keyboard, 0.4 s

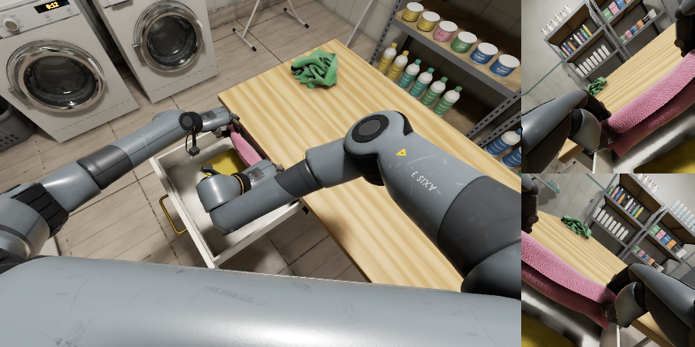R 24 658 336, 29 93 21, 77 -36 53, 8, tips 18 40 121, 25 64 125, 6 66 125, -14 58 121. L -97 660 507, 30 93 21, -76 36 -54, 7, tips 16 -39 122, 25 -62 125, 6 -64 125, -13 -57 121. Base. Head 5 62. Camera 1482, 0 88 47, 100 0 0

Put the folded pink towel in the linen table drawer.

R> d3 f34 w3 i1 l2 x8 L> d2 f34 w1 i1 l2 x7
